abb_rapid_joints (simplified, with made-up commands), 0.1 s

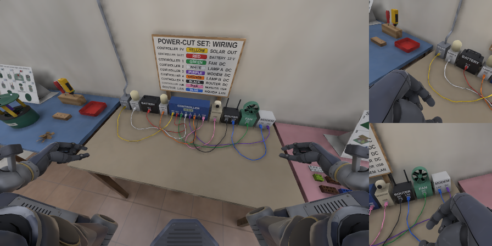R joints 45 21 26 125 50 -114 18, 358 -379 260, 45 56 -70, 78 -63 0, 9, tips 15 29 125, 15 64 125, 7 43 74, -10 41 66, -21 39 60. L joints 57 20 12 124 54 -111 22, 358 384 259, 45 -56 -69, -78 -63 1, 9, tips 15 -30 125, 15 -64 125, 7 -43 74, -10 -40 66, -21 -39 60. Torso joints 608. Base. Head 0 46. Camera 110 3 671, 70 0 -72, 0 -100 0
T_ROB_R: MoveAbsJ [44.9,21.2,26.1,124.5,50.1,-114.3,18.0], v10, fine, tool0;
T_ROB_R: g_MoveTo 9.1;
T_ROB_R: Set_thumb [14.9,29.4,124.8];
T_ROB_R: Set_index [15.4,63.9,125.3];
T_ROB_R: Set_middle [6.7,43.1,73.6];
T_ROB_R: Set_ring [-9.8,40.7,66.3];
T_ROB_R: Set_little [-21.1,38.9,59.7];
T_ROB_L: MoveAbsJ [57.4,20.1,12.0,124.3,53.9,-111.0,21.5], v10, fine, tool0;
T_ROB_L: g_MoveTo 8.9;
T_ROB_L: Set_thumb [15.3,-29.6,124.6];
T_ROB_L: Set_index [15.4,-63.9,125.5];
T_ROB_L: Set_middle [6.6,-43.1,73.8];
T_ROB_L: Set_ring [-9.9,-40.3,66.1];
T_ROB_L: Set_little [-21.5,-38.7,59.6];
Set_torso [608.0];
Set_base [0.0,0.0,0.0];
Set_head [0.0,45.8];

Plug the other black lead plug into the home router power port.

T_ROB_R: MoveAbsJ [44.8,21.2,26.1,124.9,50.3,-114.4,18.2], v50, fine, tool0;
T_ROB_R: g_MoveTo 9.4;
T_ROB_R: Set_thumb [15.5,29.1,124.7];
T_ROB_R: Set_index [15.3,63.6,125.2];
T_ROB_R: Set_middle [6.6,43.1,73.8];
T_ROB_R: Set_little [-20.9,38.8,59.7];
T_ROB_L: MoveAbsJ [57.5,20.1,12.1,124.1,53.9,-111.0,21.3], v50, fine, tool0;
T_ROB_L: Set_thumb [15.7,-29.5,124.6];
T_ROB_L: Set_index [15.3,-63.7,125.4];
T_ROB_L: Set_middle [6.6,-43.1,73.9];
T_ROB_L: Set_ring [-10.0,-40.5,65.6];
T_ROB_L: Set_little [-21.2,-38.6,59.6];
Set_base [0.6,-1.1,-0.1];
